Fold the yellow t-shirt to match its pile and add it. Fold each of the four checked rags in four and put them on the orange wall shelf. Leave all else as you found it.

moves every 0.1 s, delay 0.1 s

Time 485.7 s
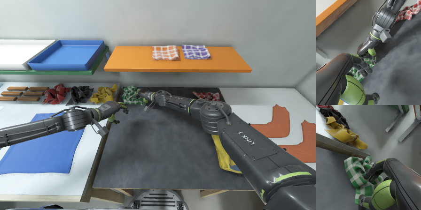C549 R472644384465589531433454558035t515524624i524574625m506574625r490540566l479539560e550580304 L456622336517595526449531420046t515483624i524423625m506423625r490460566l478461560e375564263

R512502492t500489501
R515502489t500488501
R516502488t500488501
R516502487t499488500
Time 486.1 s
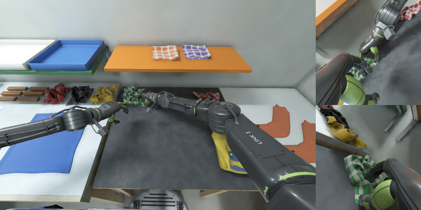C549 R477644380465588531433453558037t515523624i524574625m506574625r490540566l479539560e560581303 L456622336517595526449531420046t515483624i524423625m506423625r490460566l478461560e375564263

R516502487499501499500t499488500
R516503488t499488500
R516503488
R516503487
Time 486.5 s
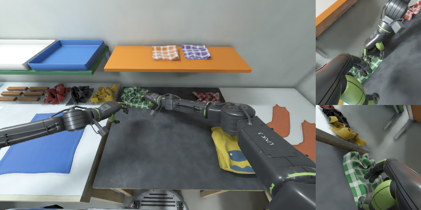C549 R483644376466589531434454559040t515519624i524574625m506574625r490540566l479539560e570581302 L456622336517595526449531420046t515483624i524423625m506423625r490460566l478461560e375564263

R516503487
R516504487499501499500
R516504487t500491501
R516504487
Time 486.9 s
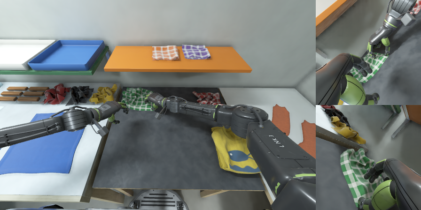C549 R489644371467589531434455560041t515518624i524574625m506574625r490540566l479539560e578582300 L456622336517595526449531420046t515483624i524423625m506423625r490460566l478461560e375564263

R516504487
R516504487
R516504487499501499500t500491501
R516504486
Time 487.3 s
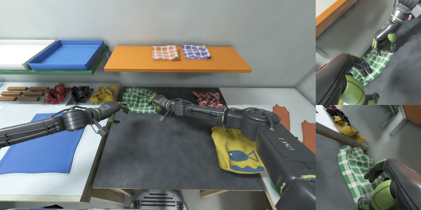C549 R495644367467589531434455560041t515519624i524574625m506574625r490540566l479539560e585583297 L456622336517595526449531420046t515483624i524423625m506423625r490460566l478461560e375564263

R515504486
R515504486t500492501
R515504487499501499500
R516504487
